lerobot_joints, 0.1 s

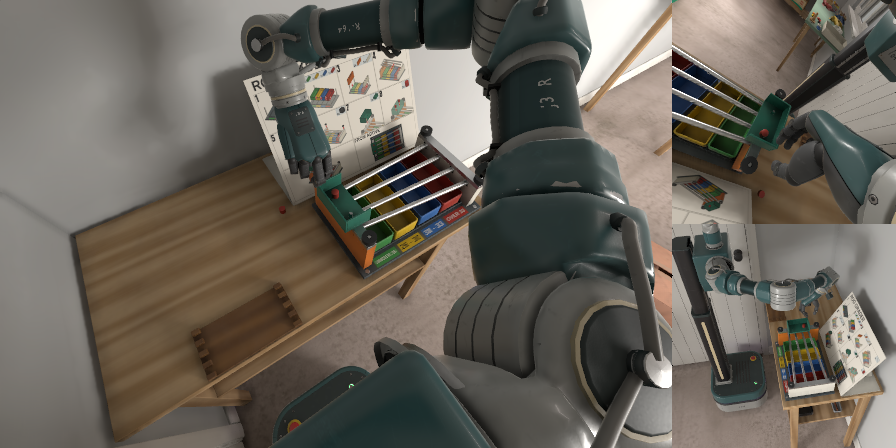R joints 106 45 -118 92 -58 95 45, 469 -213 187, 12 -2 -99, -99 9 -12, 25, tips 15 27 124, 24 67 126, 6 67 126, -10 40 66, -21 39 59. Torso joints 703. Base. Head -32 59. Camera 112 -40 629, 44 -27 -86, -53 -85 0
{"j1.pos": 105.6, "j2.pos": 45.1, "j3.pos": -117.7, "j4.pos": 91.6, "j5.pos": -57.7, "j6.pos": 94.6, "j7.pos": 45.4, "grip.pos": 26, "thumb_x.pos": 14.9, "thumb_y.pos": 26.8, "thumb_z.pos": 124.3, "index_x.pos": 23.8, "index_y.pos": 66.6, "index_z.pos": 125.6, "middle_x.pos": 5.8, "middle_y.pos": 66.9, "middle_z.pos": 125.6, "ring_x.pos": -9.7, "ring_y.pos": 40.2, "ring_z.pos": 65.5, "little_x.pos": -21.3, "little_y.pos": 38.9, "little_z.pos": 59.3, "t1.pos": 702.6, "forward.pos": 0.0, "left.pos": 0.0, "turn_left.pos": 0.0, "pan.pos": -32.0, "tilt.pos": 58.6}

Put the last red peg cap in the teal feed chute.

{"j1.pos": 105.2, "j2.pos": 45.3, "j3.pos": -117.2, "j4.pos": 90.0, "j5.pos": -55.4, "j6.pos": 91.9, "j7.pos": 52.3, "grip.pos": 26, "thumb_x.pos": 14.8, "thumb_y.pos": 27.1, "thumb_z.pos": 124.3, "index_x.pos": 23.8, "index_y.pos": 66.6, "index_z.pos": 125.5, "middle_x.pos": 5.8, "middle_y.pos": 67.0, "middle_z.pos": 125.6, "ring_x.pos": -9.7, "ring_y.pos": 39.9, "ring_z.pos": 65.4, "little_x.pos": -20.6, "little_y.pos": 39.1, "little_z.pos": 59.1, "t1.pos": 702.6, "forward.pos": 0.0, "left.pos": 0.0, "turn_left.pos": 0.0, "pan.pos": -32.0, "tilt.pos": 58.6}
